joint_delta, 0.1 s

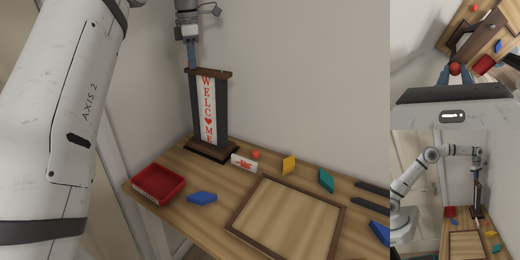R joints -20 45 53 0 82 71, 702 228 326, 0 0 -100, -78 -62 0, 26. Torso joints 536. Base. Camera 113 -180 526, 68 49 -54, 54 -84 -8

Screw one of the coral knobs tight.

R500501498500502522515 B500500500
